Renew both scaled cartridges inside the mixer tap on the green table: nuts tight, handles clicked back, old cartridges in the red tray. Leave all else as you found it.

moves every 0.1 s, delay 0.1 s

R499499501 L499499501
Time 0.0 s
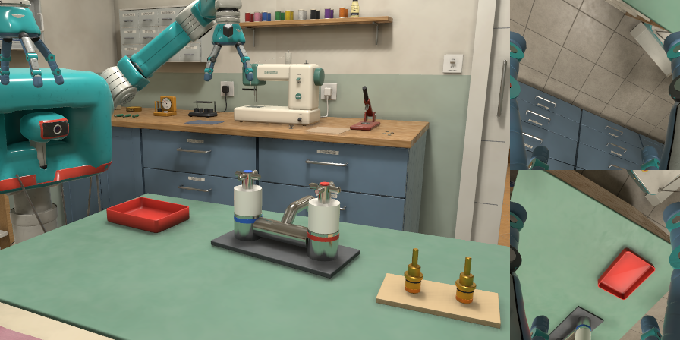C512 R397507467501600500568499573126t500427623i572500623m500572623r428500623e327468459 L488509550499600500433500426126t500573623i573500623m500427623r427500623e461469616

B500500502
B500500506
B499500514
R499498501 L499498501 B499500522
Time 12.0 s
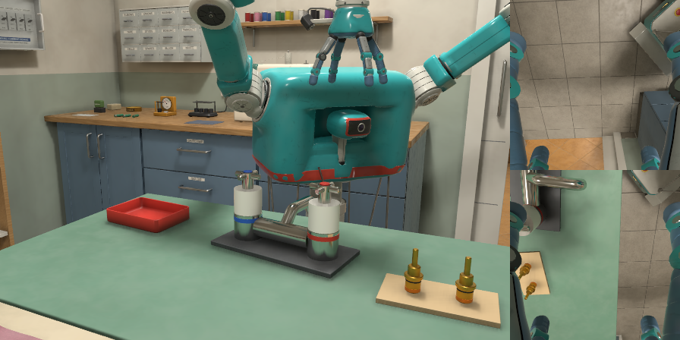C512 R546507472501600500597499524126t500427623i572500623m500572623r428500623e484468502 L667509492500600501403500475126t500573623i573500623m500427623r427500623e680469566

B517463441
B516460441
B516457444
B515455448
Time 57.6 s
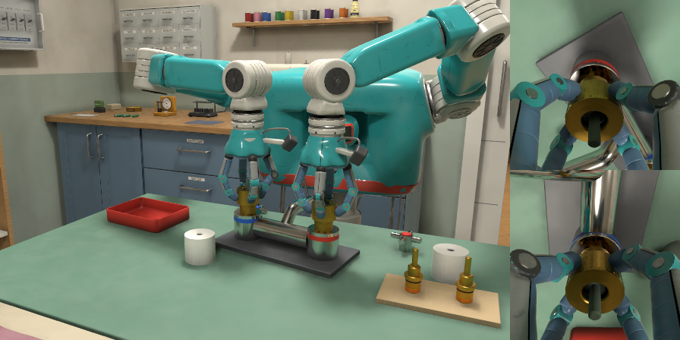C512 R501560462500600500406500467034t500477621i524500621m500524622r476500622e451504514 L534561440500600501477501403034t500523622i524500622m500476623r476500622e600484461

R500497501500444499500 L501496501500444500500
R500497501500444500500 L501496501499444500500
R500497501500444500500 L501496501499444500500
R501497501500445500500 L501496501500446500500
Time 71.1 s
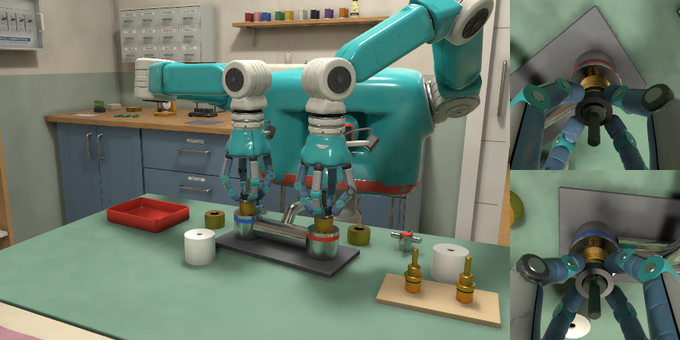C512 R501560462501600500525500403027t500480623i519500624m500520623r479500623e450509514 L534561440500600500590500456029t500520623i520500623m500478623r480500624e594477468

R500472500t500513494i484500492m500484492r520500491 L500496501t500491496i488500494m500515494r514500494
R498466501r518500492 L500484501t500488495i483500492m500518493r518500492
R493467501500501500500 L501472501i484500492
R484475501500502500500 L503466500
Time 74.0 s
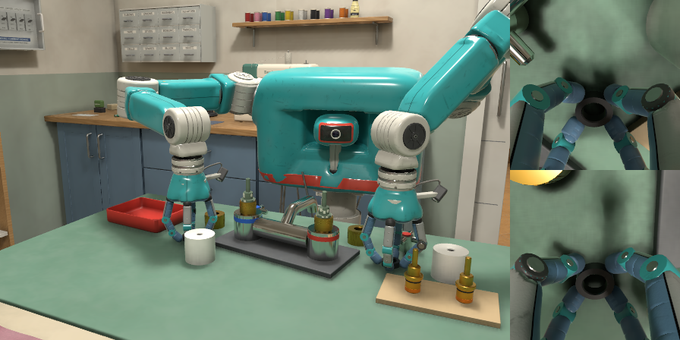C512 R472581462500600500503500400029t500479623i521500623m500521623r479500623e437520525 L562581433500600500590500456029t500520623i521500623m500478623r479500623e613483458

R500494501t500493500i507500500m500507500r493500500 L500469501t500507500i506500500m500494500r494500500
R500483501m500505500 L501458501t500506500i506500500m500496500
R500469501 L501451500r496500500
R500457501 L500452499t500502500m500499500
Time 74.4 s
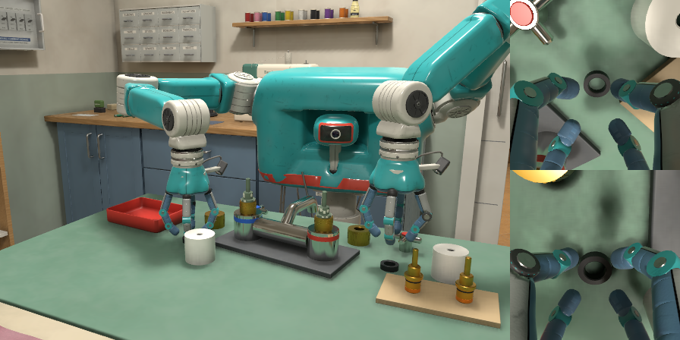C512 R472576462500600500503500400041t500473623i527500623m500527623r473500623e437518525 L562567433500600500590500456041t500527623i527500623m500473623r473500623e617477461

R501450500i501500500 L500455496
R505447498 L501459489500499500500
R512448496 L501463481500497500500
R524456493 L501474471500496500500
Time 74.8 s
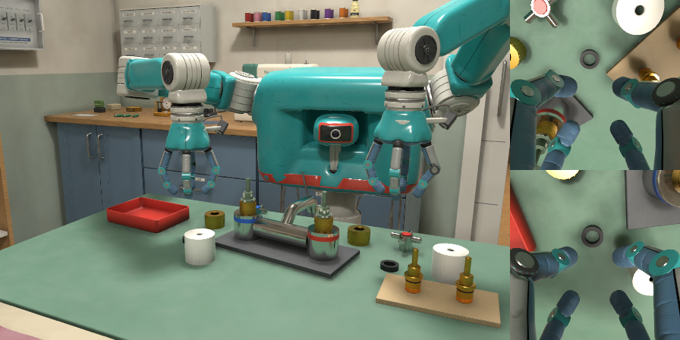C512 R474554462500600499503499400042t500472623i528500623m500528623r471500623e438508525 L562548429500600500590500457042t500528623i528500623m500472623r472500623e620471465

R535466488 L501486463500496500500
R544479484499500500500 L501498462500496500500
R548489483e535490477 L501506466500496500500
R550495484499500500500 L501517476499496500500
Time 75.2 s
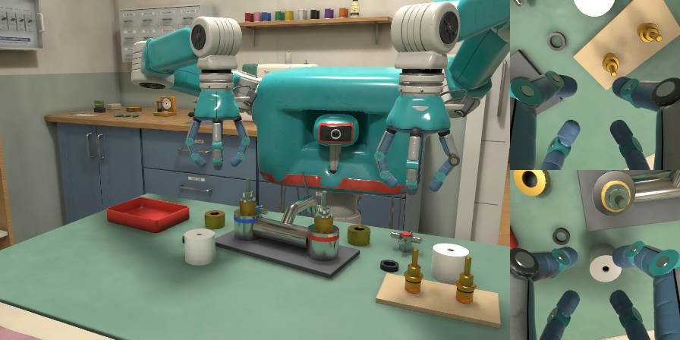C512 R490542456500600499503499400042t500472623i528500623m500528623r471500623e448501517 L562544413500600501593500462043t500528623i528500623m500472623r472500623e616476462

R551498484 L501527485499497500500
R550499483498500499500 L501529493499497500500
R549499483 L500526498
R549498484 L500515501500499500500
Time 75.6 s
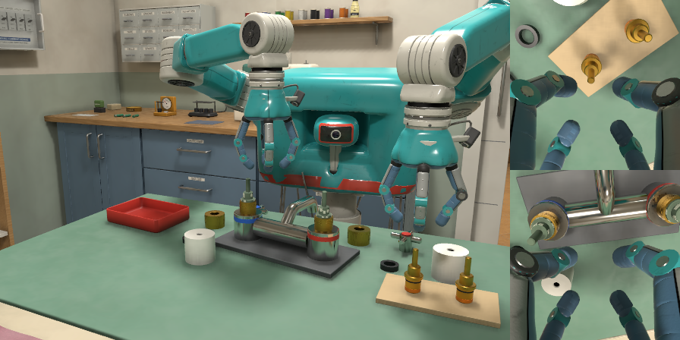C512 R512542448501600498503498400042t500472623i528500623m500528623r471500623e466499507 L562555407500600500594500467043t500528623i528500623m500472623r472500623e612484458

R546498485499500500500
R535498489
R524499493498500500500
R517502495
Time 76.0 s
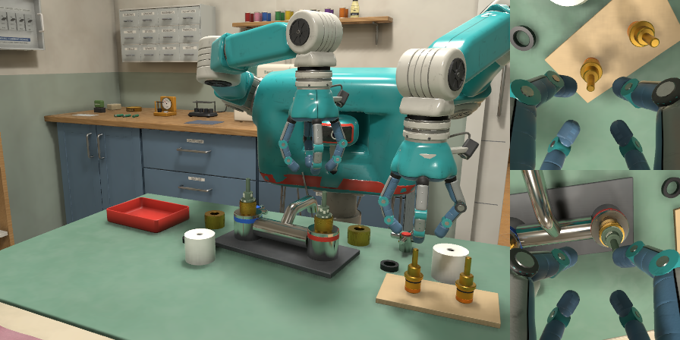C512 R529541442501600497503497400042t500472623i528500623m500528623r471500623e486499502 L562558407500600500595500467043t500528623i528500623m500472623r472500623e612486457

R513504496
R507503498
hold
hold
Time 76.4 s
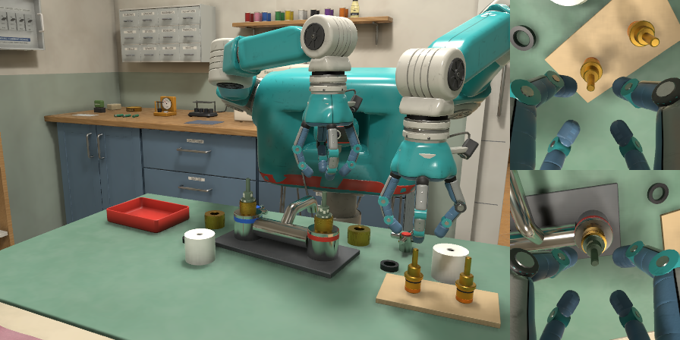C512 R534543440501600496503496400042t500472623i528500623m500528623r471500623e493501501 L562558407500600500594500467043t500528623i528500623m500472623r472500623e612486457

hold
R500511498t500504500i496500500m500497500r504500500 L501511504t500496500i496500500m500504500r505500500
R499524497t500505500i495500500m500496500r505500500 L501523506i495500500m500505500r506500500
R499530498t500505500i495500500r505500500 L501528504t500496500i495500500m500505500
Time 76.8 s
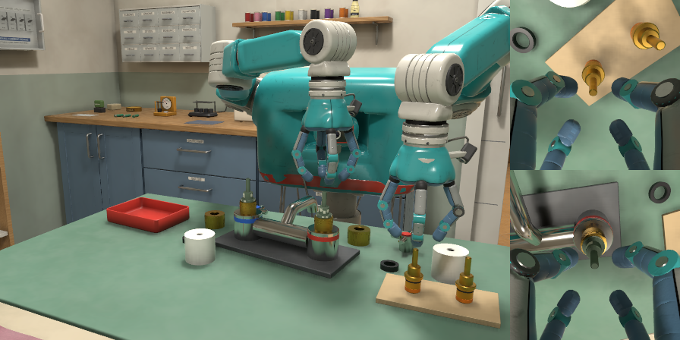C512 R533547440501600496503496400039t500474623i526500623m500527623r473500623e492502501 L562562408500600500594500467039t500526623i527500623m500474623r474500623e612486457

R500527500t500505500i495500500m500496500r505500500 L500525502t500496500i495500500m500505500r506500500
R501520501t500505500i495500500m500496500r505500500 L500519502t500496500i495500500m500505500r506500500
R501513501t500505500i495500500m500496500r505500500 L500512501t500496500i495500500m500505500r506500500
R500506501t500505500i495500500m500496501r505500500 L500505500t500496500i495500500m500506500r506500500
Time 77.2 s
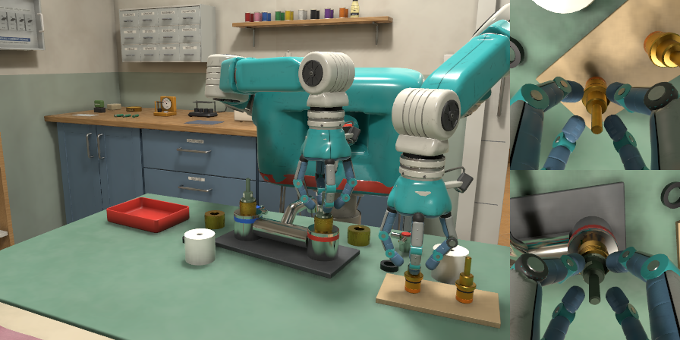C512 R533558439501600496503496400028t500481623i521500623m500522623r479500623e491508500 L562572409500600500595500467028t500521623i521500623m500479623r481500624e612491455

Rt500505500i495500500m500496501r505500500 Lt500496501i495500500m500506500r506500500
Rt500505500i495500500m500495500r506500500 Lt500496501i495500500m500506500r506500500
Rt500505500i495500500m500494500r506500500 Lt500495500i494500500m500506500r506500500
Rt500502500i494500500m500494500r506500500 Lt500494499i494500499m500506499r503500499
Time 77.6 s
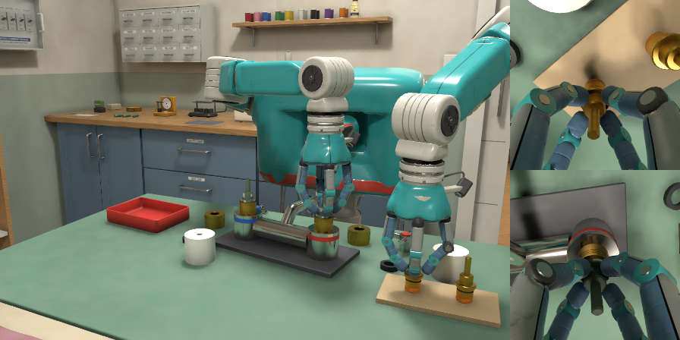C512 R533559439501600496503496400018t500486624i515500623m500517623r485500624e490509500 L562573409500600500595500467017t500516624i516500624m500486624r486500624e611492455

Rt500500499i496500500m500494500r501500500 Lt500497499i498500499m500502499r503500498
R501499501t500506497i493500496m500493496r508500496 Lt500491495i486500492m500514492r516500491
R501497501t500515492i481500488m500482489r520500488 Lt500484490i476500485m500525484r526500483
R500485501t500522487i472500479m500473480r530500479
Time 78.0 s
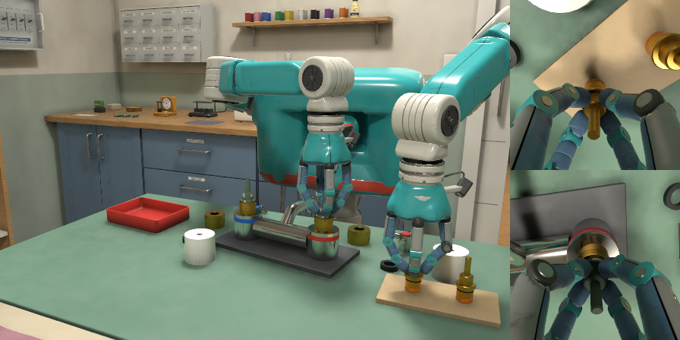C512 R533559439501600496503496400014t500487623i513500624m500514624r486500624e490509500 L562573409500600500595500467013t500513623i514500623m500487623r488500624e611492455

R500470501t500523485i470500477m500470478r532500476 Lr524500485
R497461503i471500478 Lm500523485
R492459507m500471479 L500496501
R480467513500501500500 L500485501
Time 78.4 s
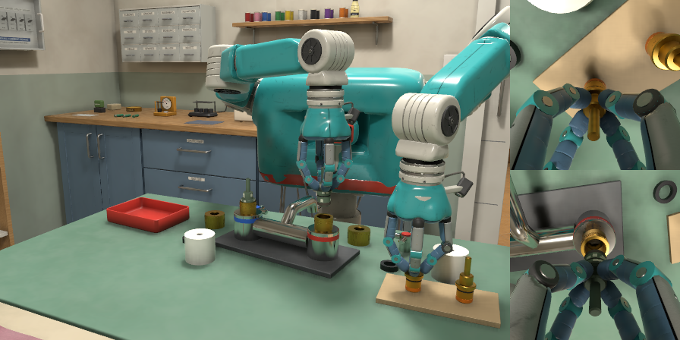C512 R532547440501600496503496400011t500488623i512500623m500513623r487500623e491503501 L562573409500600500595500467012t500513623i514500623m500488623r488500623e611492455

R471478520500502500500 L500471501
R464491526500502500500 L500460502e501480508
R461500528501502500500 L499454502t500484491i476500485m500524484r525500484
R459505529501502501500 L495457506t500482489i473500482m500527481r528500481
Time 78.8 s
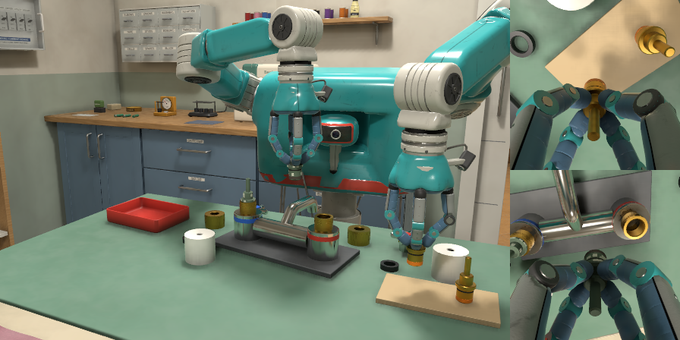C512 R519539449501600496500496400011t500488623i512500623m500513623r487500623e475498505 L562560409500600500595500467012t500513623i514500623m500488623r488500623e612487457

R458506530501502501500 L491465512t500480487i471500479m500530478r530500478
R457505530500502500500 L484476520i470500478m500531477r531500477
R457505530500502500500 L477487527
R457505530501503500500 L471495533
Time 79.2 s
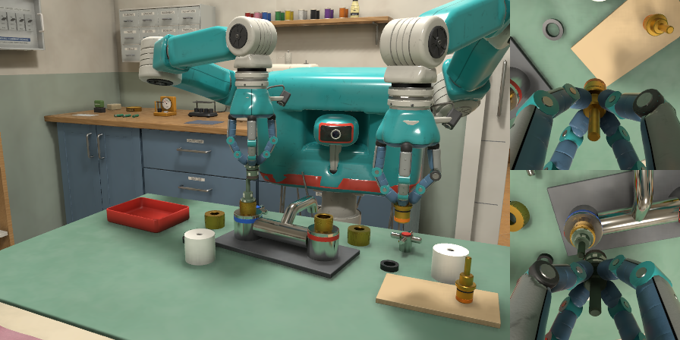C512 R500542461500600495497495400011t500488623i512500623m500513623r487500623e453499514 L557548415500600500594500467011t500513623i513500623m500488623r489500623e611479461

R457505530 L467498536
R457505530501502501500 L465498538
R457505530501502501500e469501537 L467498537
R457505530500503500500e471500541 L473499531
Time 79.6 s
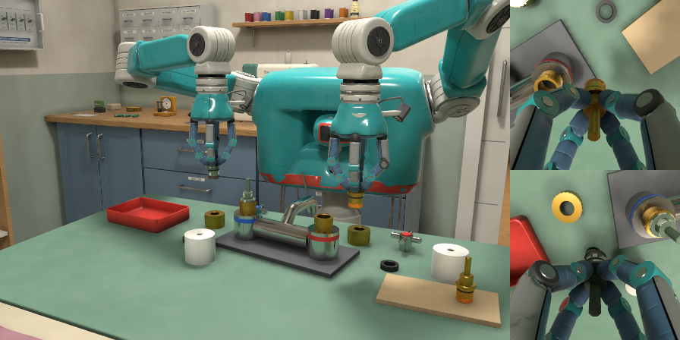C512 R481545474499600496494496400011t500488623i512500622m500513623r487500623e437501528 L542547430501600500594500467011t500513623i513500623m500488623r489500623e604475465

R458506530500503500500 L479502524
R458506529 L487508516
R458505529500502501500 L493513509
R459504529i472499479r531499477 L497510504
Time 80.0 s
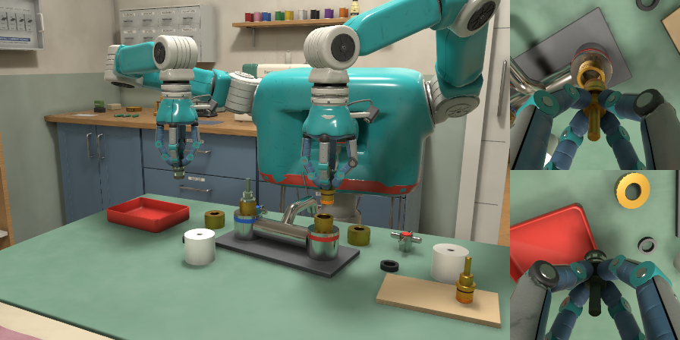C512 R462549487499600496490496401011t500488623i512500622m500513623r487500623e425502547 L534550439501600500594500467011t500513623i513500623m500488623r489500623e597474469

R461505527501502500500
R465510524501502500500
R471516520500502501500
R480525513i472499480m499471479r531499477
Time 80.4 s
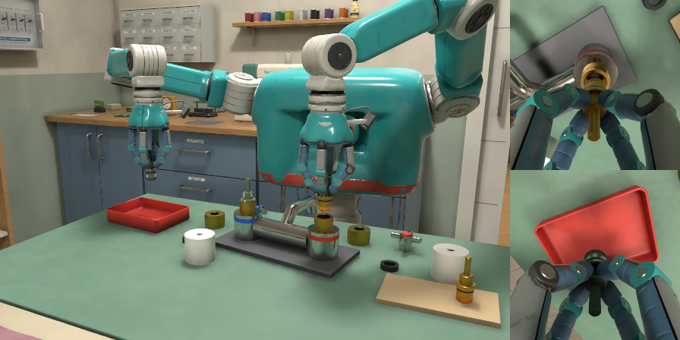C512 R446553498498600497487497401011t500488623i512500622m500513623r487500623e419503565 L534552440500600500595500467011t500513623i513500623m500488623r489500623e596475468

R489533507i472499480m499471479r531499477e498506508
R496535502i472499480m499471479r531499477
R499531500i472499480m499471479r531499477
R500523500i472499480m499471479r531499477
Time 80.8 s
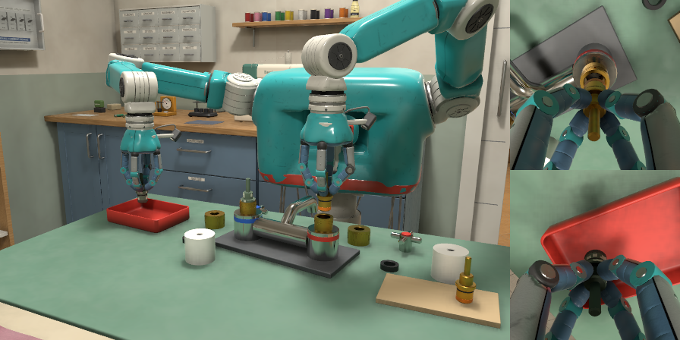C512 R441568500498600497487496401011t500488623i512500622m500513623r487500623e418506570 L534552440500600501595500467011t500513623i513500623m500488623r489500623e596475468

R501513501i472499480m499471479r531499477
R501505501i472499480m499471479r531499477
Ri472499480m499471479r531499477
Ri472498480m499471479r531499477
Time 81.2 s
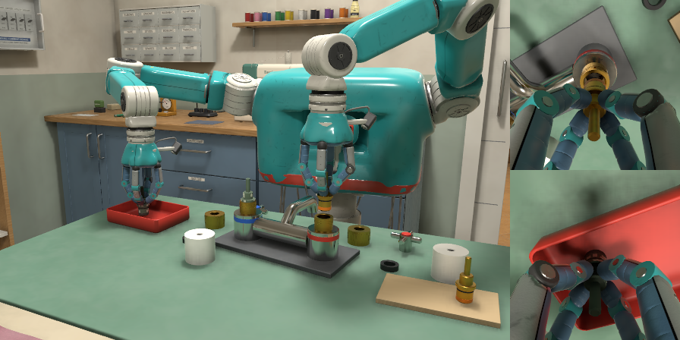C512 R441573500498600497487496401011t500488623i512500622m500513623r487500623e418509569 L534552440500600500595500467011t500513623i513500623m500488623r489500623e596475468

Ri472498480m499471479r531498477
Ri472498480m499471479r531498477
Ri472498480m499471479r531498477 L501498501498500503500
Ri472498480m499471479r531498477 L501497501497500506500
Ri472498480m499471479r531498477 L502497501496500509500
Ri472498480m499471479r531498477 L502498502496500511500
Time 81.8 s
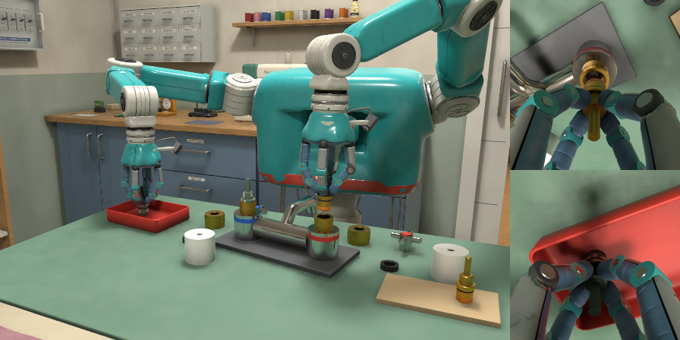C512 R441573500498600497487496401011t500488623i512500622m500513623r487500623e418509569 L534552440496600498594503467011t500513623i513500623m500488623r489500623e599473468

Ri472498480m499471479r531498477 L502498502497500509500
Ri472498480m499471479r531498477 L501498501497500507500
Ri472498480m499471479r531498477
Ri472498480m499471479r531498477 L501498501
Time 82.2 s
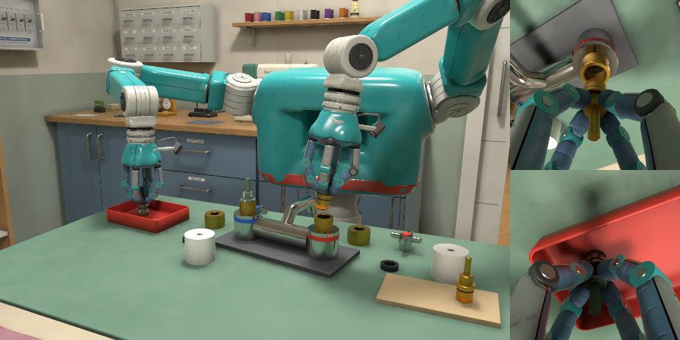C512 R441573500498600497487496401011t500488623i512500622m500513623r487500623e418509569 L534551440483598493593514467011t500513623i513500623m500488623r489500623e606470468

Ri472498480m499471479r531498477
Ri472498480m499471479r531498477
Ri472498480m499471479r531498476
R500499501i472498480m499471479r531498476 L500499501501500497500i470499478r531499478
R500500501i472498480m499471479r531498476 L499500501502500494500i470499478r531499478
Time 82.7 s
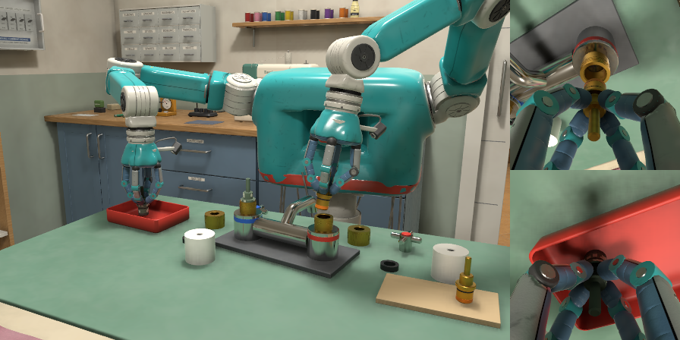C512 R441573500498600497487496401011t500488623i512500622m500513623r487500623e418509569 L534551440482598493593515467011t500513623i513500623m500488623r489500623e606470468

Ri472498480m499471479r531498477 L498500500504500491500i470499478m500531476r531499477
Ri472498480m499471479r531498477 L498500500504500490500
Ri472498480m499471479r531498477 L499500500503500491500i470499477r531499477
Ri472498480m499471479r531498477 L500499501503500493500i470499477r531499477
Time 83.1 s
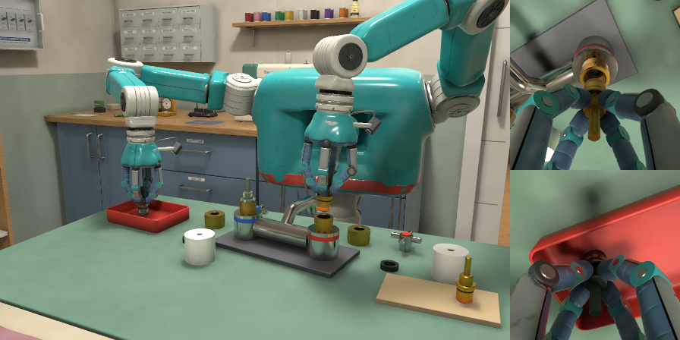C512 R441573500498600497487496401011t500488623i512500622m500513623r487500623e418509569 L534552440494600497594505467011t500513623i513500623m500488623r489500623e600473468

Ri472498480m499471479r531498477 Li470499478r531499477
Ri472498480m499471479r531498477
Ri472498480m499471479r531498477 Li470499478r531499477
Ri472497480m499471479r531498477 Li470499478r531499477
Rt500517490i478498486m499477485r525498484 L500499501i470499478r531499477
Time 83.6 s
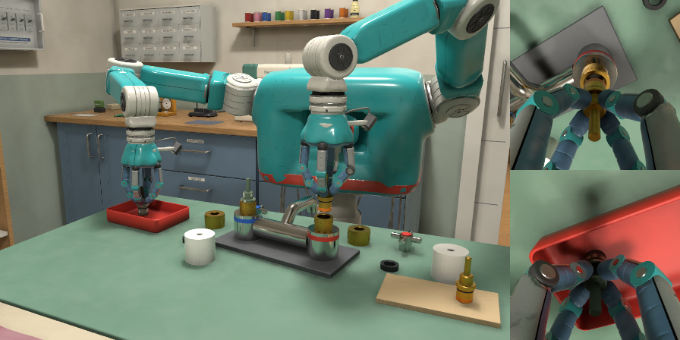C512 R441573500498600497487496401011t500488623i512500622m500513623r487500623e418509569 L534552440500600500595500467011t500513623i513500623m500488623r489500623e597475468

Rt500506497i492499496m500491496r509499496 L499500501i470499478r531499477
Rt500499500i501500500m500501500r499500500 L499502500i470499478r531499477
Rt500498500i502500500m500502500r498500500 L499505500i470499478r531499477
R500499500t500497500i503500500m500503500r497500500 L500508501i470499478r531499477
R500497501t500496500i503500500m500503500r496500500 L500510501i470499478r531499477
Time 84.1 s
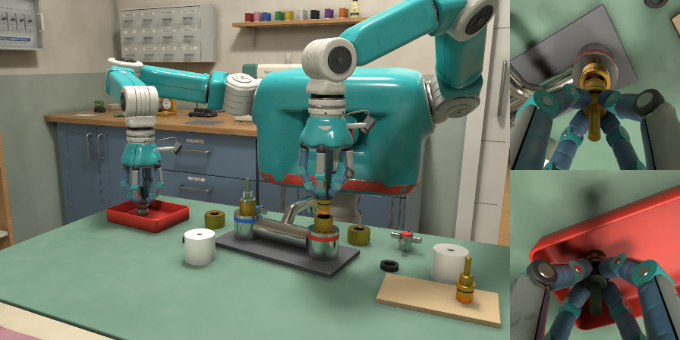C512 R441573500498600497487496401016t500486623i514500623m500515623r485500624e418509569 L533554440500600500595500467011t500513623i513500623m500488623r489500623e596476468

R501493501t500488500i512500500m500511500r488500500 L500510501i470499478r531499477
R501482501t500488500 L500509501i470499478r531499477
R501470501t500492500 L500508501i470499478r531499477
R502458500501500499500 L500504501i470498478r531498477
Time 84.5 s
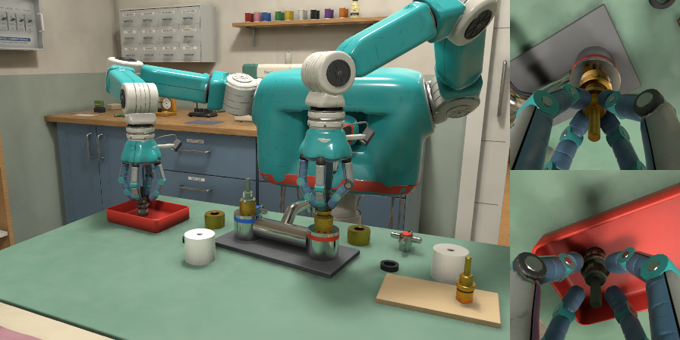C512 R441570500498600497487496401034t500476623i523500623m500523623r477500623e418508570 L533559440500600500595500467011t500513623i513500623m500488623r489500623e595478467

R505451498 Li470498478r531498477
R514452493 Li470498478r531498477
R524458487 Li470498478r531498477
R533469480501500500500e509491465 L500499501i470498478r531498477
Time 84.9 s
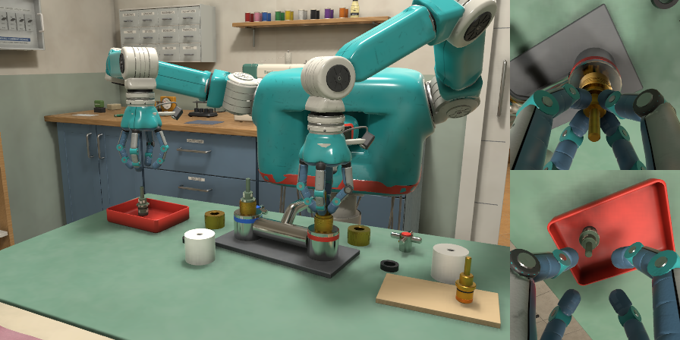C512 R444551499499600497487497401040t500473623i527500623m500527623r473500624e419503568 L533560440500600500595500467011t500513623i513500623m500488623r489500623e595478467

R539481475e512492459 Li470498478r531498477
R542491473e515496456 Li470498478r531498477
R543497473e517499457 Li470498478r531498477
R544499473e521500456 Li470498478r531498477
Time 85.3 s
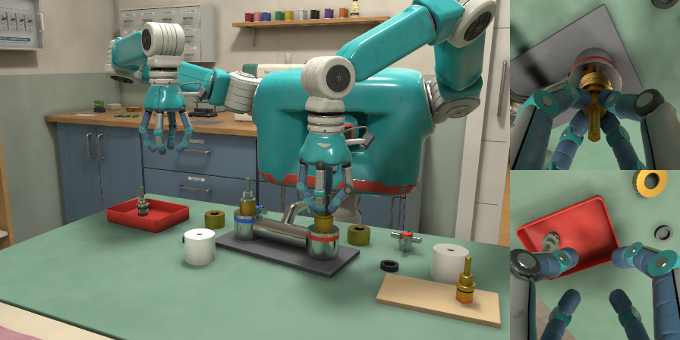C512 R460542488499600498487498401040t500473623i527500623m500527623r473500624e424499551 L533560440500600500595500467011t500513623i513500623m500488623r489500623e595478467

R544499473501500499500e525498457 Li470498478r531498477
R544499473 Li470498478r531498477
R544499473 Li470498478r531498476
R542498474 Li470498478r531498476
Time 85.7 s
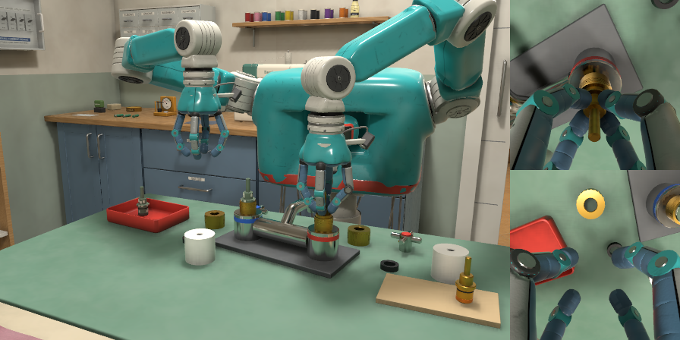C512 R480542476500600500487500401040t500473623i527500623m500527623r473500624e435499532 L533560440500600500595500467011t500513623i513500623m500488623r489500623e595478467

R538498476 Li470498478r531498477
R529499482 Li470498478r531498477
R521500488 Li470498478r531498476
R515502491 Li470498478r531498476
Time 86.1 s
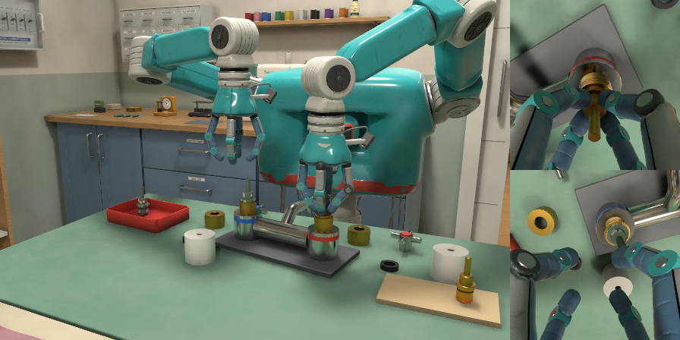C512 R496542465500600500487500401040t500473623i527500623m500527623r473500624e448499518 L533560440500600500595500467011t500513623i513500623m500488623r489500623e595478467

R511504493 Li470498478r531498477
R506503497 Li470498478r531498477
R502500500 Li470498478r531498476
Li470498478r531498476
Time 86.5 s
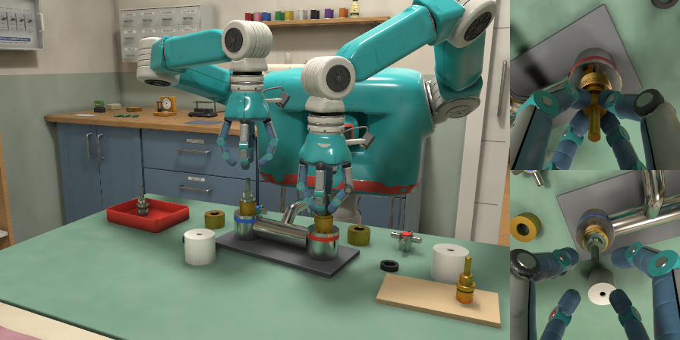C512 R501544462500600500487500401040t500473623i527500623m500527623r473500624e452500515 L533560440500600500595500467011t500513623i513500623m500488623r489500623e595478467

Li470498478r531498477
R500501501t500505500i496500500m500496500r505500500 Lt500484491i476498485m500525483r525498484
R500511501t500506500i495500500m500495500r506500500 Lt500495498i491499496m500509496r509499496
R500522501t500506500m500495500r506500500 L500497501t500501500i501500500m500499500r499500500
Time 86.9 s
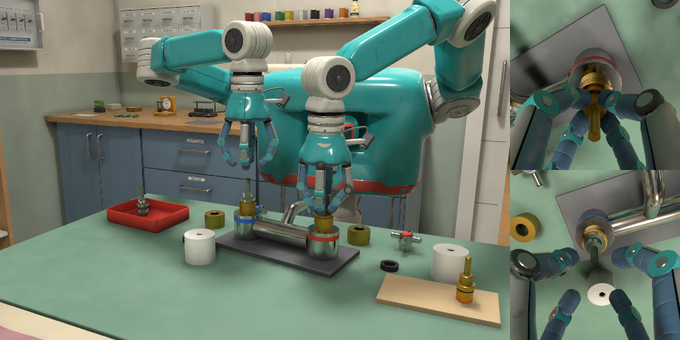C512 R501544462500600500487500401039t500474623i526500623m500526623r474500624e452500515 L533560440500600500595500467012t500513623i513500623m500488623r488500623e595478467

R501527501t500506500i495500500m500495500r506500500 L500496501t500502500i502500500m500498500r498500500
R501527502t500506500i495500500m500495500r506500500 L500492501t500503499i503500499m500497499r497500499
R500520502t500506500i495500500m500495500r506500500 L501482501t500504499i503500499m500497499r497500499
R501513501t500506500i495500500m500494500r506500500 L501472501t500512500i511500500m500488500r487500499
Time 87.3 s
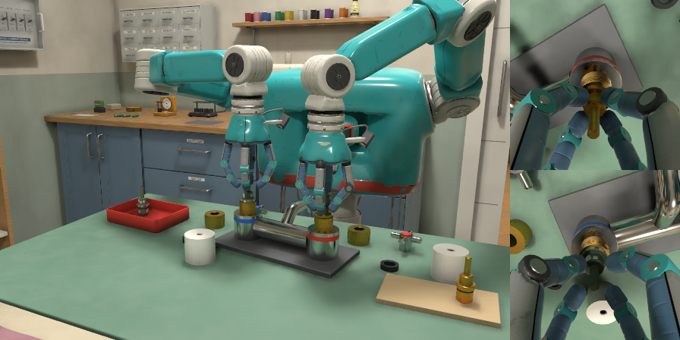C512 R501555462500600500487500401025t500482623i520500623m500520623r481500624e451506514 L533559440500600500595500467017t500516623i516500623m500485623r486500624e595478467

R501506501t500506500i495500500m500494500r506500500 L502467500t500510501
Ri495500500m500494500r507500500 L505468497m500491500
Rt500500499i495500500m500499499r501500499 L511475491t500502500
Ri494500500m500499499 L518484485500499500500
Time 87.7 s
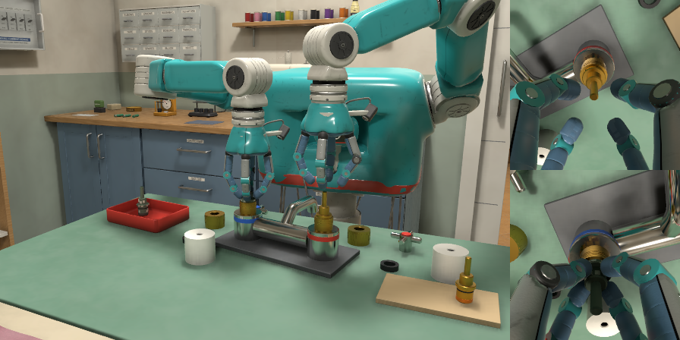C512 R501559462500600500487500401015t500487624i515500623m500515624r486500625e450508514 L534546439500600500595500467038t500526623i525500623m500475623r474500623e598473469

Rt500508496i493500496m500490495r511500494 L527492478499498500500i501500500
Rt500517492i483500489m500479489r523500488 L533497474499498500500e520498494
Rt500519490i477500484m500475485r528500483 L537499470499498500500
R500496500t500519489i477500484m500474484r529500482 L538498469499498500500
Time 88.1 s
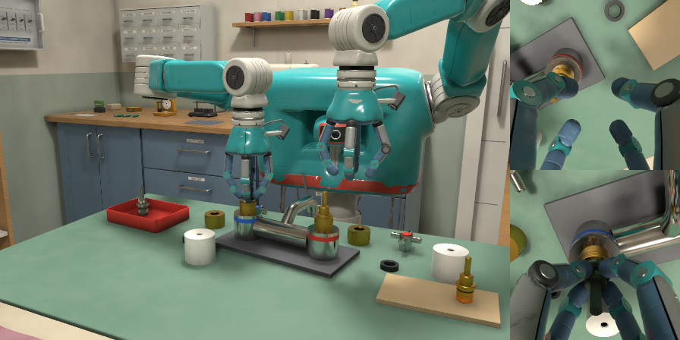C512 R501559462500600500487500401013t500488623i513500623m500514623r486500624e450508514 L545542430500600499595500469040t500527623i527500623m500473623r473500623e605472467

R501485500t500520488i475500483m500472482r531500479 L539499468499498500500
R501472501t500522485i473500480m500470478r533500476 L539499468499497500500
R497466503t500523485i472500479m500468477r534500475 L538498470499497500500
R491469507 L536499471499498500500e521514490
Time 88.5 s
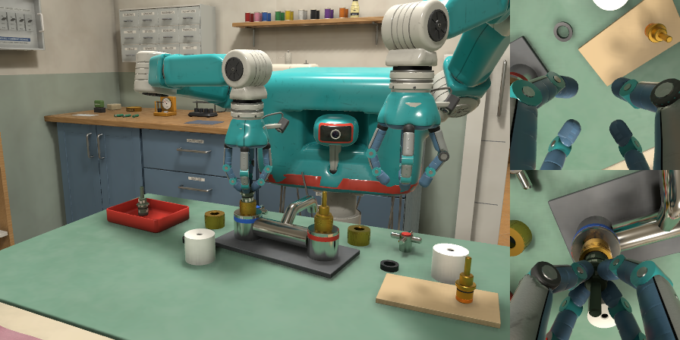C512 R500554462500600500487500401012t500489623i512500622m500514623r487500624e451505514 L561543416499600498596500473041t500527623i527500623m500473623r473500623e616474464

R481481512t500517490i479500487m499475485r526500484 L531503474499498500500
R473493517t500519489i477500485m499473483r528500482 L526509478499498500500
R464501524501500500500t500521487i474500482m499471480r531500478e471498527 L518518486499498500500
R458504528t500523485i472500479m499468477r533500475 L510527493
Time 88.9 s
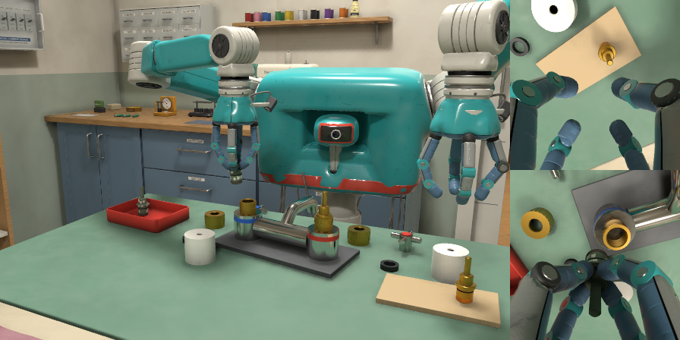C512 R493546467500600499487499401012t500489623i512500622m500514623r487500624e445501520 L575545404499600497597500476041t500527623i527500623m500473623r473500623e623479460

R455505529m499468477 L505529497
R455505529m499468477 L502524499499499500500
R456506530m499469477 L500514501
R458506529
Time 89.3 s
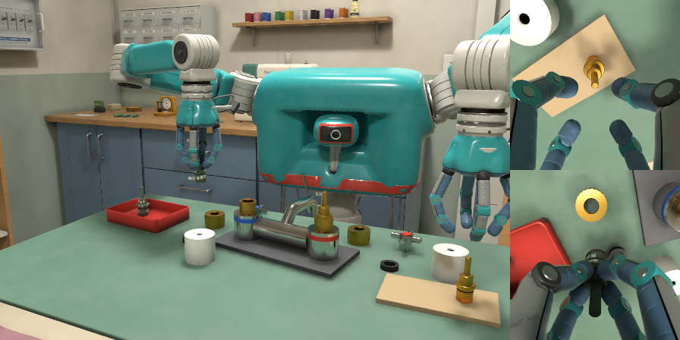C512 R474549479500600500487500401011t500489623i512500622m500514623r487500624e430502537 L578557401499600496597500478041t500527623i527500623m500473623r473500623e624485457

R462509525
R468514520
R478524514500500500500
R488533509e494509513
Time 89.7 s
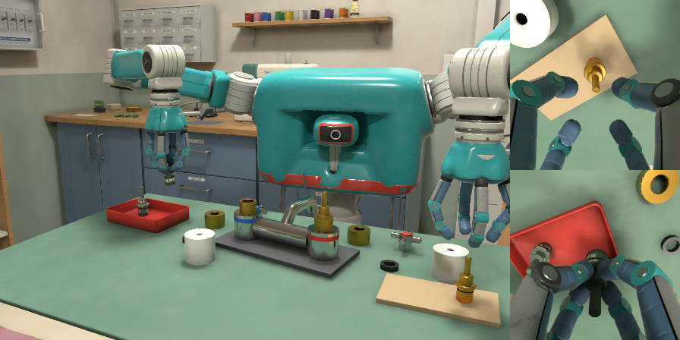C512 R457554490500600500487500401011t500489623i512500622m500514623r487500624e422505553 L578558402499600496598500478041t500527623i527500623m500473623r473500623e624485457

R495536505
R499533502
R501525501
R501514501m499469477
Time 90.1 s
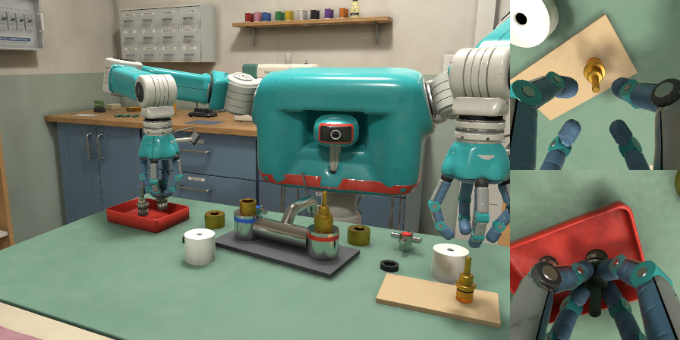C512 R453569492500600500487500401011t500489623i512500622m500514623r487500624e420510556 L578558402499600496598500478041t500527623i527500623m500473623r473500623e624485457

R501505501m499469477
Rm499469477
Rm499469477
Rm499469477
